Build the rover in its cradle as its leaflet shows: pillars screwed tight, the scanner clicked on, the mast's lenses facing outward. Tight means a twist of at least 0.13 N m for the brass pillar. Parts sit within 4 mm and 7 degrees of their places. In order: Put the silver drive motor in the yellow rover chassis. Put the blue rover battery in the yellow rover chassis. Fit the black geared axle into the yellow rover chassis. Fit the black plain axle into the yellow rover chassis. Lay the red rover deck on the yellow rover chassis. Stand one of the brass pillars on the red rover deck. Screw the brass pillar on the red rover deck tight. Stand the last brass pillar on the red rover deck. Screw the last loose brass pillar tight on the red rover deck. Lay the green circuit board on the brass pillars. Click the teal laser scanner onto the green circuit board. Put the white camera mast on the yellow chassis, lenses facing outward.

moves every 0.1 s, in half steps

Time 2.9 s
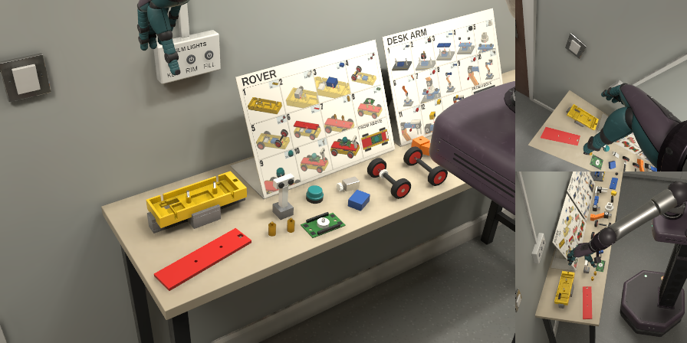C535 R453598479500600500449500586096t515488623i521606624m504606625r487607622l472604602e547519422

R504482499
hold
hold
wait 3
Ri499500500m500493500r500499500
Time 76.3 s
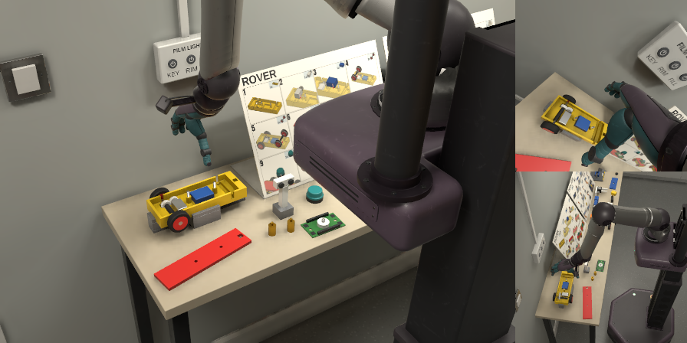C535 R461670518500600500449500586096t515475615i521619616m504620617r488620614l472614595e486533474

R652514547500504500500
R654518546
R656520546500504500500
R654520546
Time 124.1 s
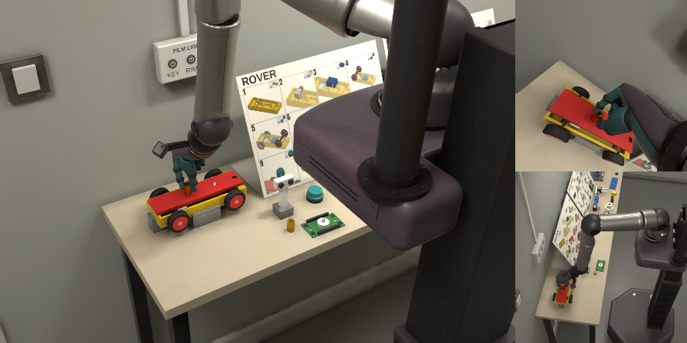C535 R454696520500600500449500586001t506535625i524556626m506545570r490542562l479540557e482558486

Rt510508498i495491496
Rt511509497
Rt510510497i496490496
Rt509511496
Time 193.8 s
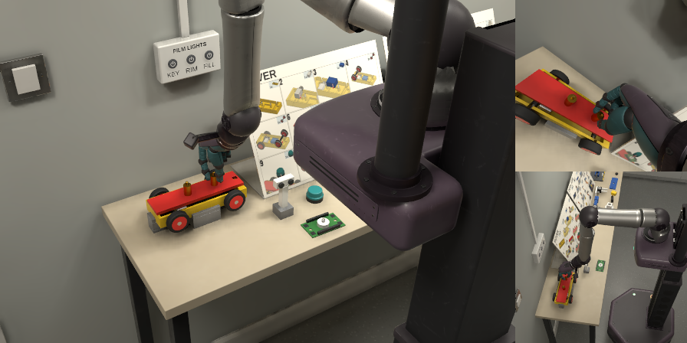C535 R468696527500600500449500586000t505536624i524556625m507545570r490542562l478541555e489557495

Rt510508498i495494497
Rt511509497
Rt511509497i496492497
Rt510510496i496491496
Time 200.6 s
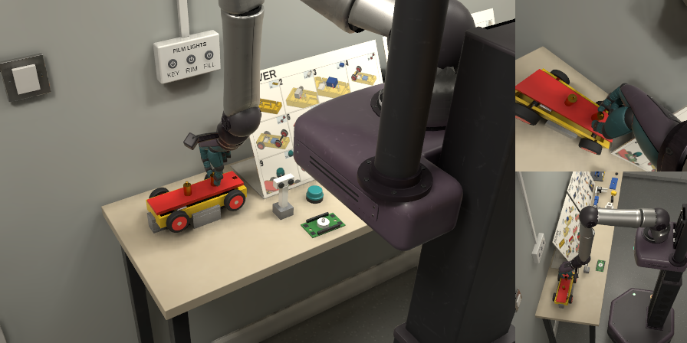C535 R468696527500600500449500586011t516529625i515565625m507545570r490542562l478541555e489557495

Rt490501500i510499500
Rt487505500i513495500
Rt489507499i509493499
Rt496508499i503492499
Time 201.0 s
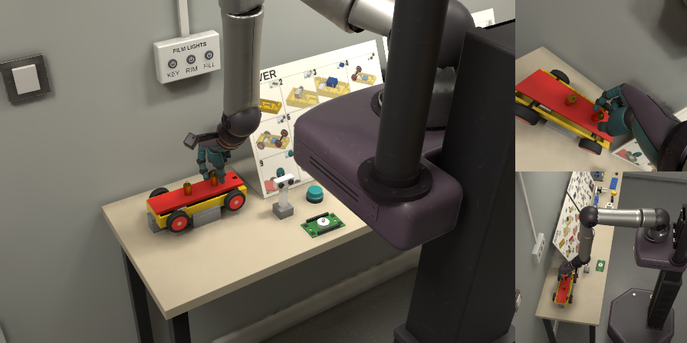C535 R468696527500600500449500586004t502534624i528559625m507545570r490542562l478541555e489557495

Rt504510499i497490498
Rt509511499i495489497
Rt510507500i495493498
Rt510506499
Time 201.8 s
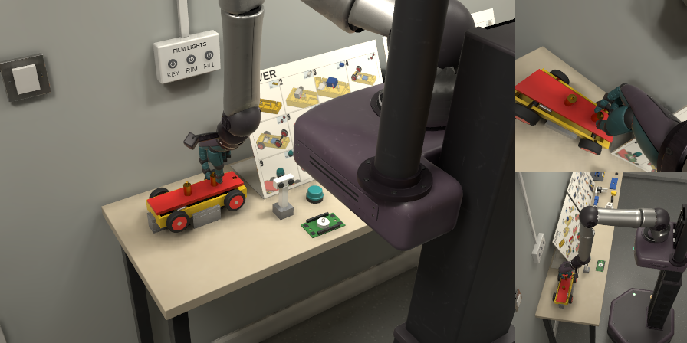C535 R468696527500600500449500586002t507535625i522558625m507545570r490542562l478541555e489557495

Ri496492496
Rt510511497i497491497
Rt509512496i498490497
Rt505500499i498501500
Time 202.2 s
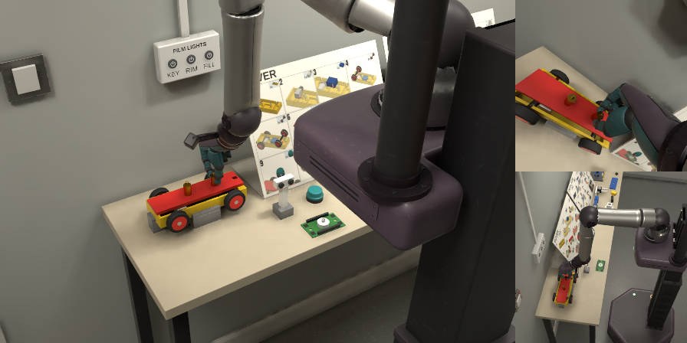C535 R468696527500600500449500586005t514533625i516561625m507545570r490542562l478541555e489557495

Rt503496499i499503500
Rt501496500i499505500
Rt498497500i502503500
Rt492500500i507501500
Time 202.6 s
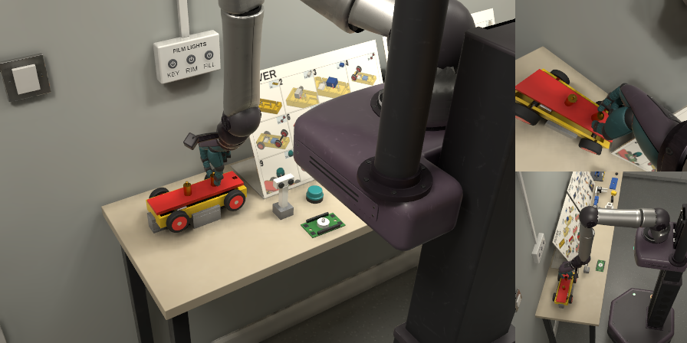C535 R468696527500600500449500586011t515529624i517565625m507545570r490542562l478541555e489557495

Rt487504500i511496500
Rt487506500i511494500
Rt493507500i506493500
Rt502509499i500492498
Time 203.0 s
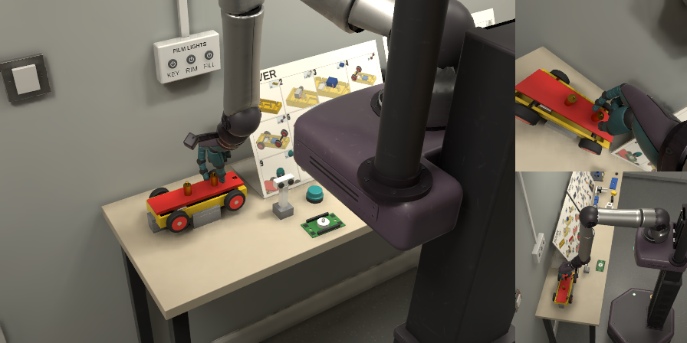C535 R468696527500600500449500586004t502534624i528559625m507545570r490542562l478541555e489557495

Rt508511499i495489497
Rt509511498i494489496
Rt510506499i496493498
Ri496494498
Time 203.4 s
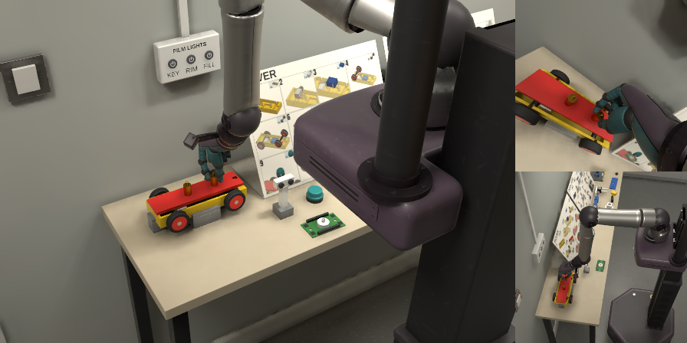C535 R468696527500600500449500586000t505537624i525556625m507545570r490542562l478541555e489557495

Rt510506498i496494497
Rt510507498i495493497
Rt510509497i495493496
Rt510510497
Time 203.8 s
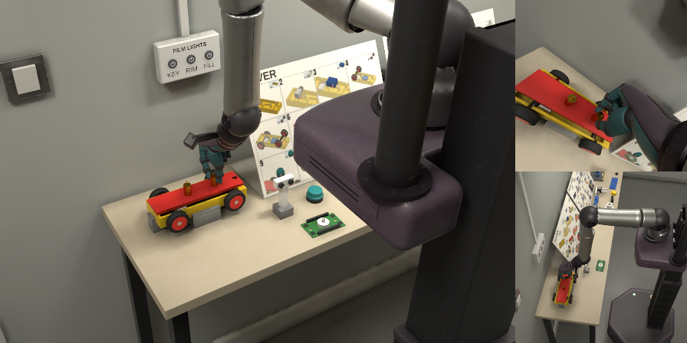C535 R468696527500600500449500586003t509534625i521558625m507545570r490542562l478541555e489557495

Rt510511496i497491496
Ri498490497
Rt508512496
Rt503498500i498503500
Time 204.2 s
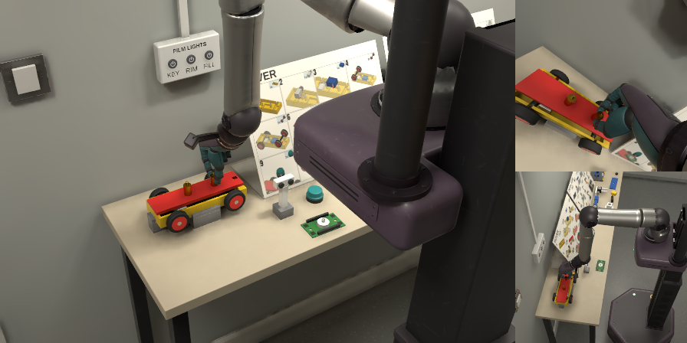C535 R468696528500600500449500586005t514533624i516560625m507545570r490542562l478541555e489557495

Rt502495500i499505500
Rt500496500i500505500
Rt495498500i505502500
Rt489502500i510498500
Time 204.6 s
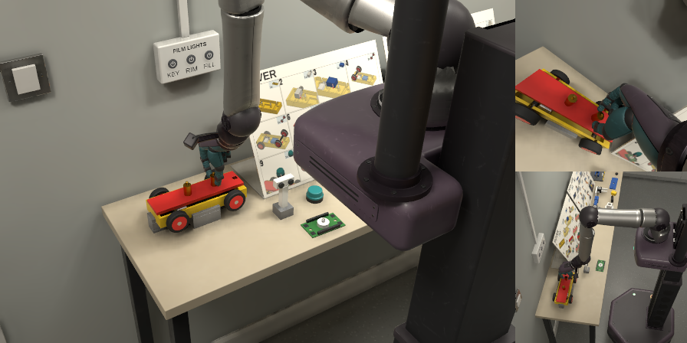C535 R468696527500600500449500586011t513528624i518565625m507545570r490542562l478541555e489557495

Rt486506500i512494500
Rt491507500i509493500
Rt498509499i502492499
Rt506511499i496490498
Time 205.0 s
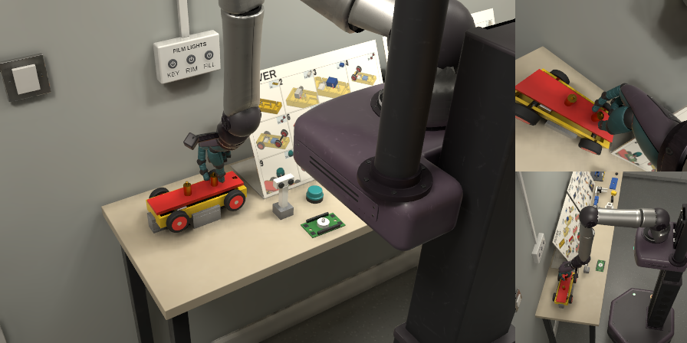C535 R468696527500600500449500586000t503537624i528556625m507545570r490542562l478541555e489557495

Rt509511498i494489496
Rt510507500i496493498
Rt509506499i496494497
Rt510506498i496494497
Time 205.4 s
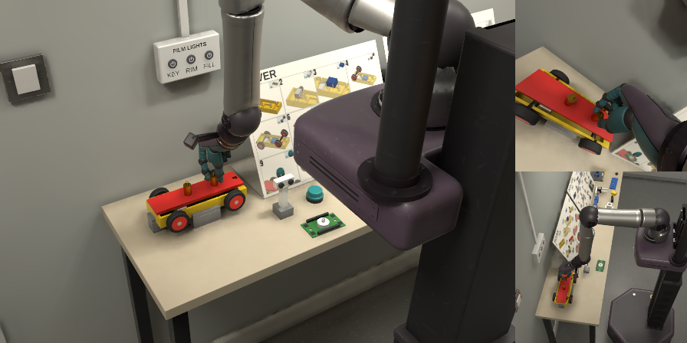C535 R468696527500600500449500586000t505537625i525556625m507545570r490542562l478541555e489557495

Rt510507498i495493497
Rt511508497
Rt511509497i495492497
Rt511510496
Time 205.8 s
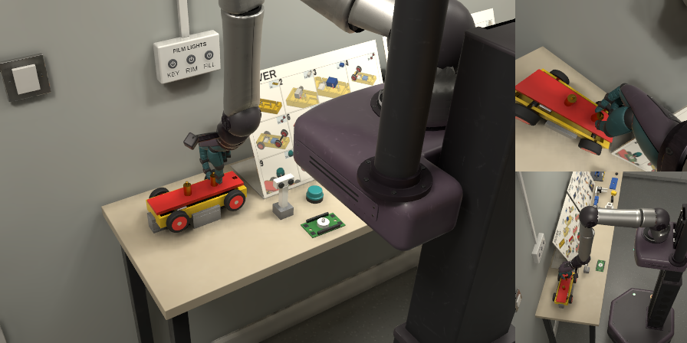C535 R468696528500600500449500586004t510533625i519559625m507545570r490542562l478541555e489557495

Rt510511496i497491496
hold
Rt503500500i498502500
Rt502496500i498505500
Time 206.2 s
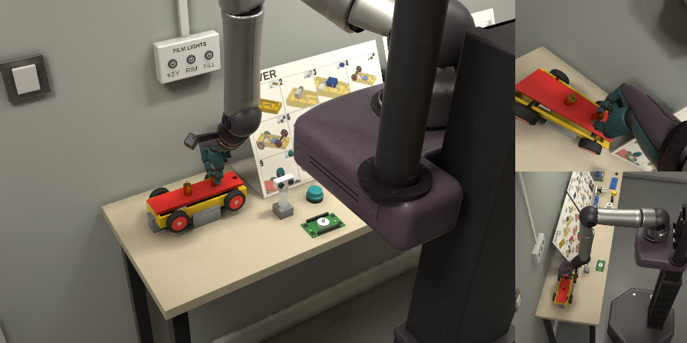C535 R468696527500600500449500586006t515532624i516561625m507545570r490542562l478541555e489557495

Ri499505500
Rt497497500i503503500
Rt491500500i509500500
Rt487504500i512496500
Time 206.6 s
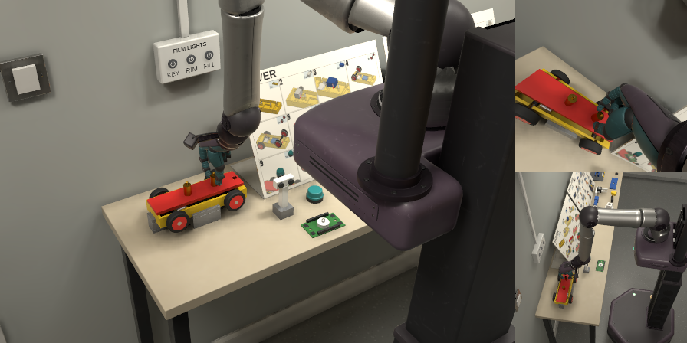C535 R468696527500600500449500586011t512528624i519565625m507545570r490542562l478541555e489557495

Rt488507500i511494500
Rt495508499i504493499
Rt503510499i498490498
Rt509511499i494488497
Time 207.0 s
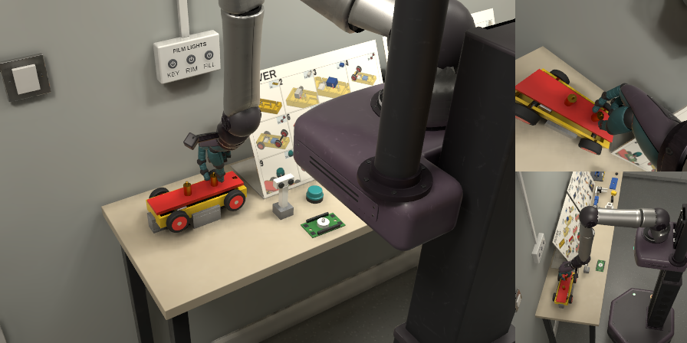C535 R468696527500600500449500586000t503537624i528557624m507545570r490542562l478541555e489557495

Rt510507500i495492498
hold
Rt510506498i496494497
Rt510507498
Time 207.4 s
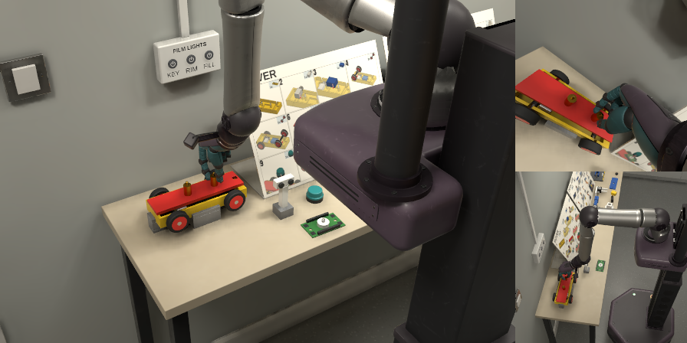C535 R468696527500600500449500586000t506536625i524557625m507545570r490542562l478541555e489557495

Rt510508497i495493496
Rt510509497
Rt510510497i495492497
Rt510511497
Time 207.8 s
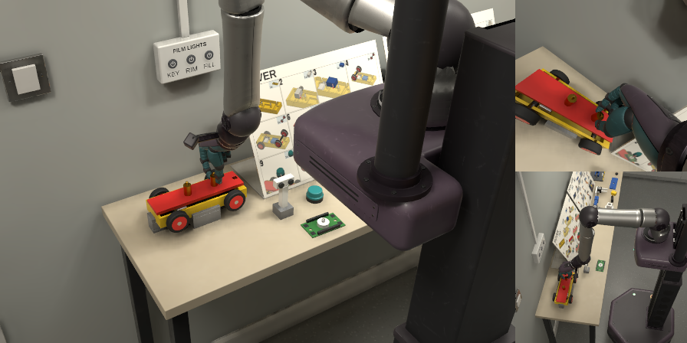C535 R468696527500600500449500586004t510533625i518560625m507545570r490542562l478541555e489557495

Ri498490497
Rt505511496
Rt504506498i500494498
Rt503498499i499502499
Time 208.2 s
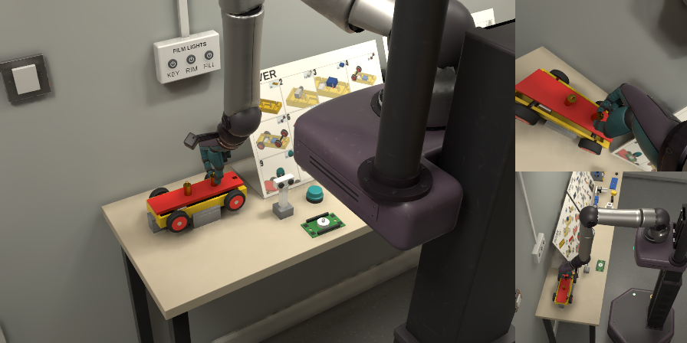C535 R468696528500600500449500586005t513532624i516560625m507545570r490542562l478541555e489557495

Rt503495500i499505500
hold
Rt500498500
Rt499499500
hold
Rt501500500
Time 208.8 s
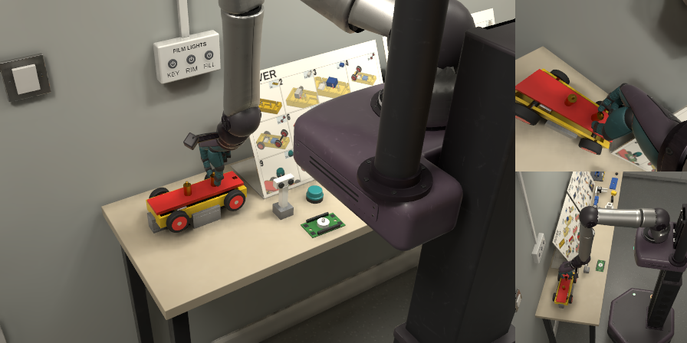C535 R468696527500600500449500586012t516528624i515565625m507545570r490542562l478541555e489557495

Rt499500500m500499503r500500502l500499501
Rm499499504l500498503
Rt499500500m499499504l500499502
R504498499r500500502l500500502
R508496499l500500502
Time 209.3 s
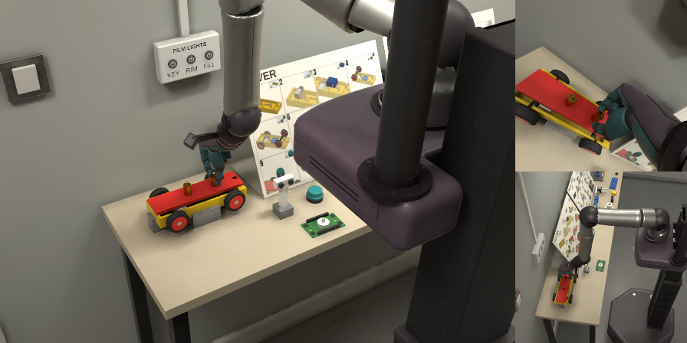C535 R468696527500600500449500586012t515528624i515565625m506544574r490542565l478540558e489557495

R508496497r500499501
hold
Rr500499501
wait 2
Rt500505500i500496500
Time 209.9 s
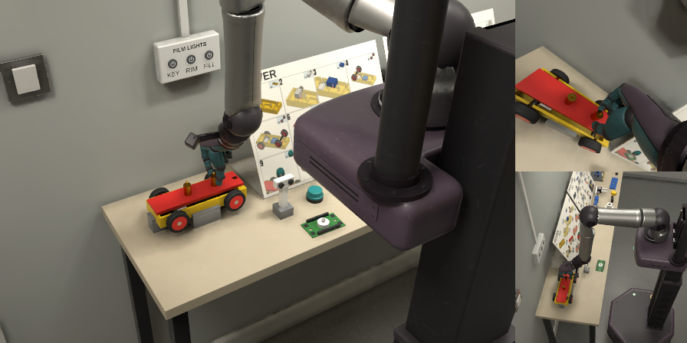C535 R469696527500600500449500586012t515528624i515565625m506544574r490541566l478540560e489557495

hold
Rt500505500i500495500
Rt500504500i500501500
Rt500504500i500501500
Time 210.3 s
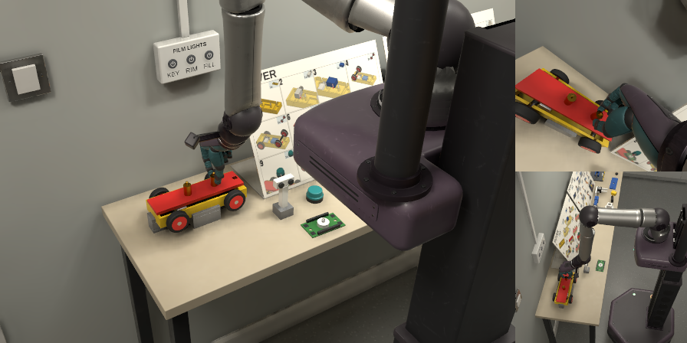C535 R469696527500600500449500586005t515534625i515565626m506544574r490541566l478540560e489557495

Rt500501499i500495499
Rt501506498i502488497m500500498r500500498l501500498
Rt501507497i502487496m500500497r500500497
Rt501509498m500500497l501500497
Rt501510497i502488496m500500497r500500497
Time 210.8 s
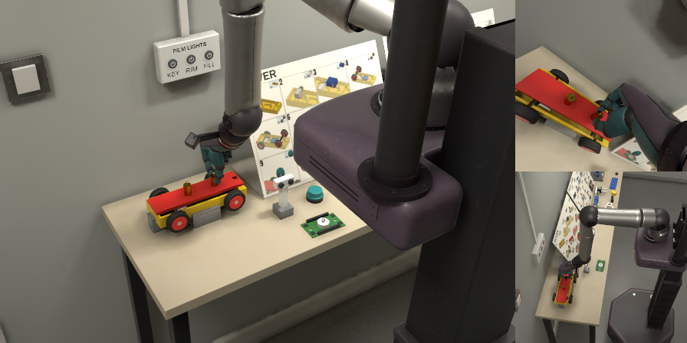C535 R469696527500600500449500586004t515534624i516562625m506544572r491541563l479540557e489557495

Rt501512496i502487496m500500497r500500497l501500498
Rt501513495i502485495m500500497l500500498
Rt501515495i502483494m500500497r499500497l500500498
Ri503482494m500500497l500500498
Rt502515495m500500497r500501497l500501498
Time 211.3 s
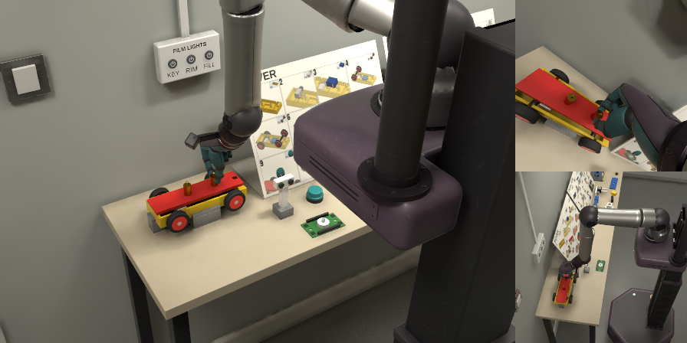C535 R469696527500600500449500586003t515535624i515562625m506544568r490540560l479540555e489557495

Rm500500497r500501497l500501498
hold
Rm500500497r500501498l500501498
hold
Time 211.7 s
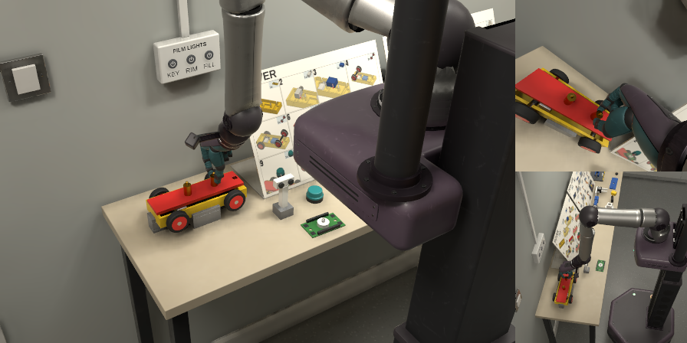C535 R469696527500600500449500586003t515535624i516562626m506544564r490541557l478541552e489557495

hold
Rm500501499r499502499
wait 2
Rt502513496i502487496m500500501r500499501l500500501
Rt500499499i500501499m500499502r500499502
Rt499495500i500505500m500499503r500499502l500499502
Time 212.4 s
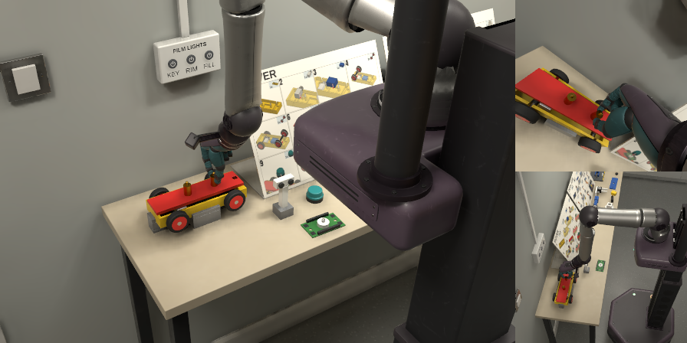C535 R469696527500600500449500586004t515535624i516563626m506545563r490542557l478542552e489557495

Rt495496500i504503500m500499503r500499502l501499502
Rt491499500i509500500r500499502l501499502
Rt488504500i511495500m500500502r500500502
Rt490506500i510494500l500500501
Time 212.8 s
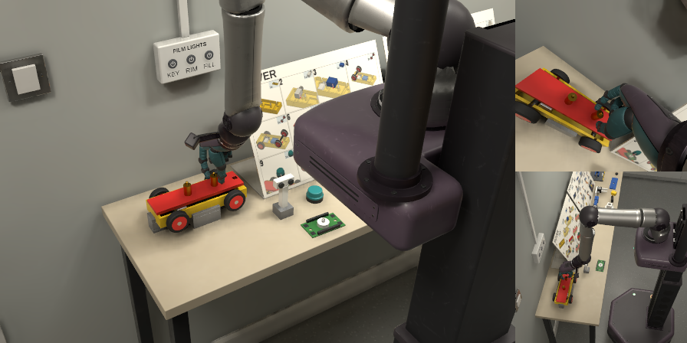C535 R469696527500600500449500586005t505533624i526563626m506544567r490541559l478540554e489557495

Rt498509500i503492499m500500502r500500501l500500501
Rt507513499i496488497r500500501
Rt513516497i492483495l501500501
Rt515510498i494487496r500500501
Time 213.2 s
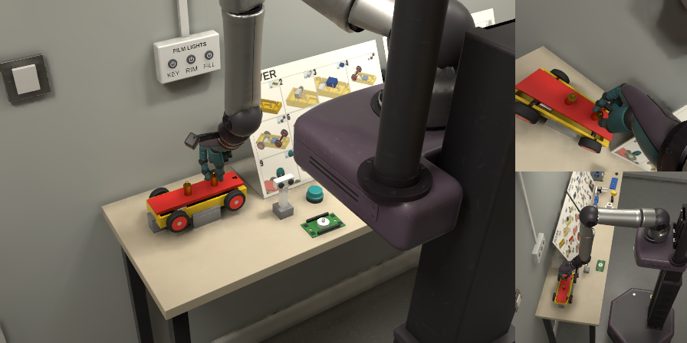C535 R469696527500600500449500586000t505540624i526558625m506544568r490542560l478540555e489557495

Ri495488496m500500501
Rt514511497i495488495
Rt514513495i495486494r500500501
Rt513514494i495485493l500500501
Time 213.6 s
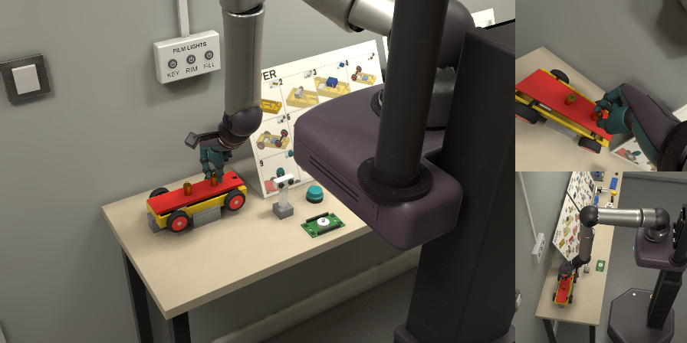C535 R469696527500600500449500586000t509537625i523560626m506544569r490542561l479540556e489557496

R504500499t513516493
Ri496483493
Rt509518492
Rt507519492
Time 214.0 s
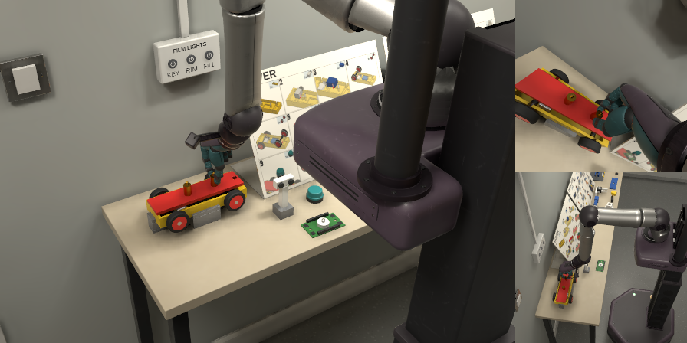C535 R469696527500600500449500586003t517535624i516562626m506544569r490542562l478540556e489557496

Rt500500499i498500500
Rt499497500i499503500
Rt499495500i499505500
Rt497497500i502503500
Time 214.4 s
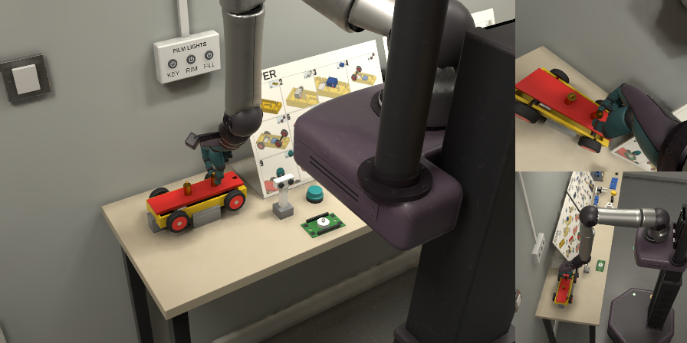C535 R469696527500600500449500586008t516531624i515566626m506544569r490542562l478540556e489557496

Rt492499500i507501500
Rt488504500i512497500
Rt488506500i512494500
Rt494508499i507492499
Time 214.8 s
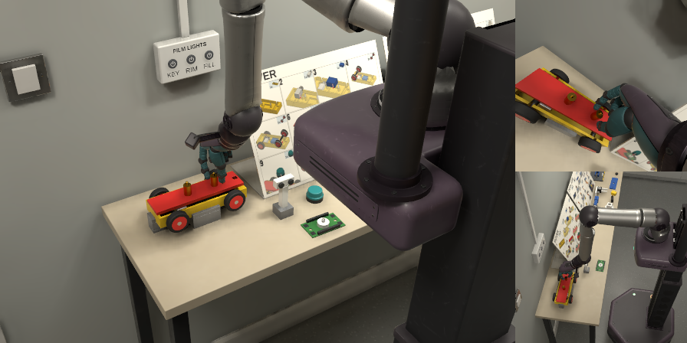C535 R469696527500600500449500586004t503534624i528562626m506544569r490542562l478540556e489557496

Rt503511499i499489498
Rt511515497i493484495
Rt513515496i492483494
Rt514509498i494487495
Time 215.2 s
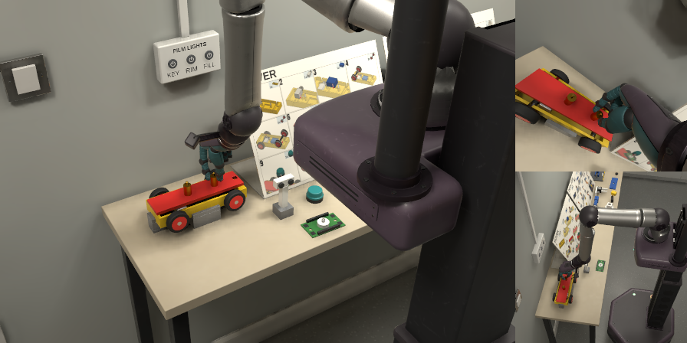C535 R469696527500600500449500586000t506540624i525558626m506544569r490542562l478540556e489557496

Rt514510497i495488495
hold
Rt513513495i495485494
Rt512515494i495484493
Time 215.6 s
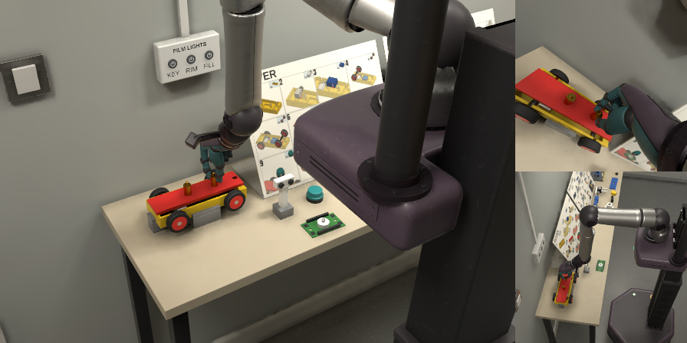C535 R469696527500600500449500586001t511537625i522561626m506544569r490542562l478540556e490557496

Rt511516493i496483493
Rt510518493i498482493
Rt508519492
Rt507519492i500481493
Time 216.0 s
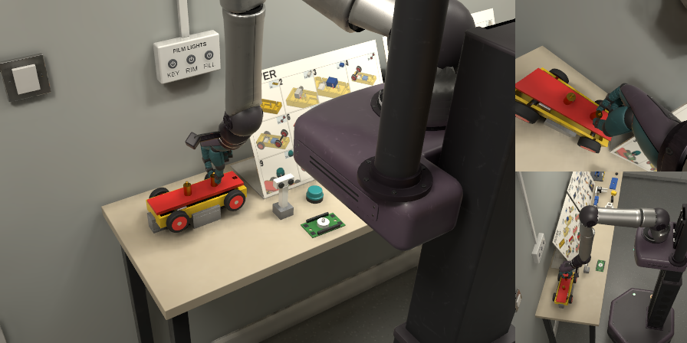C535 R469696527500600500449500586003t516535624i517562626m506544569r490542562l478540556e490557496

Rt501498499i497502499
Rt500495500i498505500
Rt499495500i501504500
Rt494497500i505502500
